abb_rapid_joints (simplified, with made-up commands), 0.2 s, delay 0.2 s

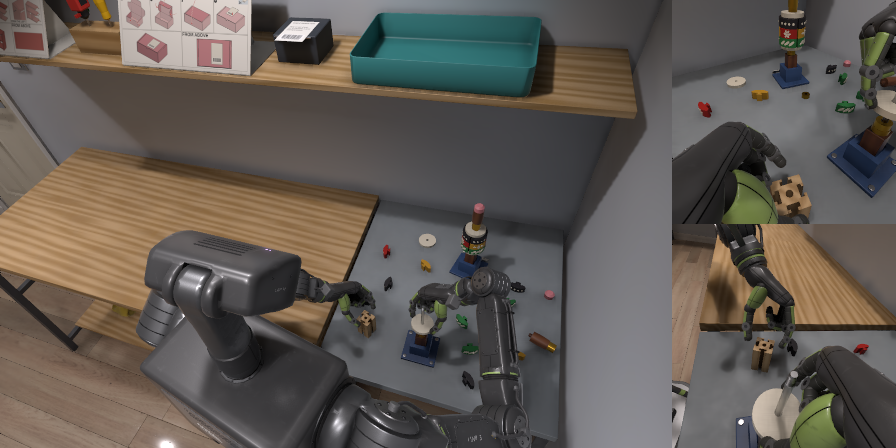R joints 37 29 -31 87 83 -91 -31, 433 -121 900, -39 12 -91, 31 95 0, 32, tips 15 14 124, 15 79 125, 6 44 66, -10 41 59, -22 41 54. L joints 34 46 -69 114 27 -39 78, 412 41 843, -8 -59 -81, -99 14 0, 35, tips 15 -12 124, 15 -81 125, 6 -44 74, -10 -40 66, -21 -39 60. Torso joints 461. Base. Camera -127 -337 1889, 55 43 -72, 53 -84 -11
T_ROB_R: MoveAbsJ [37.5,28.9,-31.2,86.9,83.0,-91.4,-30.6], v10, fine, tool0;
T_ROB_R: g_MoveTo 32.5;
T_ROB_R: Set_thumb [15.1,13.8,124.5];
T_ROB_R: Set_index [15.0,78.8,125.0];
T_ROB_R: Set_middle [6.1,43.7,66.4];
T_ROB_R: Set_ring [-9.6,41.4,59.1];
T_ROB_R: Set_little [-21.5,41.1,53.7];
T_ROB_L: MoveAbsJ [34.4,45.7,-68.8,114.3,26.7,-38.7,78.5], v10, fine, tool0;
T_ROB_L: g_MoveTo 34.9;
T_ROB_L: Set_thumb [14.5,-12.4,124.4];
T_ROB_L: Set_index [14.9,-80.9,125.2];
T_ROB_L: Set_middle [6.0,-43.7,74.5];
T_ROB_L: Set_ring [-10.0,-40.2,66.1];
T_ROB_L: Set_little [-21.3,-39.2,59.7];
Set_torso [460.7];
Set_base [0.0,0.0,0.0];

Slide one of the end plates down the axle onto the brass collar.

T_ROB_R: MoveAbsJ [35.8,28.3,-31.9,84.6,81.8,-89.3,-33.7], v50, fine, tool0;
T_ROB_R: g_MoveTo 17.1;
T_ROB_R: Set_thumb [15.4,19.9,124.1];
T_ROB_R: Set_index [15.9,73.1,125.1];
T_ROB_R: Set_middle [6.0,43.7,67.2];
T_ROB_R: Set_ring [-9.6,41.5,59.0];
T_ROB_R: Set_little [-21.3,41.1,53.6];
T_ROB_L: g_MoveTo 35.1;
T_ROB_L: Set_thumb [14.6,-12.3,124.4];
T_ROB_L: Set_index [14.6,-80.8,125.1];
T_ROB_L: Set_middle [6.0,-43.3,74.3];
T_ROB_L: Set_ring [-10.1,-40.2,65.8];
T_ROB_L: Set_little [-20.9,-39.4,59.2];
Set_base [0.0,-0.1,0.0];
